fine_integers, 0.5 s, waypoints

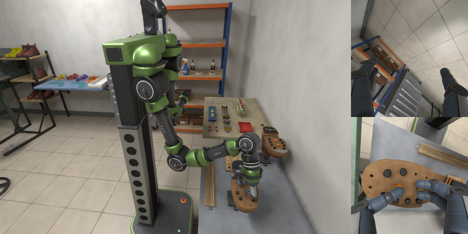R 487 -348 1025, -8 20 -98, -37 91 22, 22, tips 0 -19 129, 12 20 131, -12 20 130. L 81 565 884, -1 48 -88, -70 -63 -33, 126, tips 0 75 145, 12 -74 147, -12 -74 147. Base. Camera 306 -954 1703, -16 86 -48, 99 16 -3
48673,-34760,102462,5887,-30315,-3325,2177,0,-1893,12914,1151,1996,13057,-1152,1993,13036,8124,56483,88351,-24774,10016,2745,12610,0,7519,14543,1152,-7409,14653,-1151,-7408,14653,0,0,0

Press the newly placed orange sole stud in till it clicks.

49422,-31519,104815,6389,-30581,-1523,1805,0,-1738,12869,1151,1796,12957,-1152,1793,12936,8296,56352,88484,-24766,10020,2774,12610,0,7519,14543,1152,-7410,14652,-1152,-7410,14652,-19,36,-2
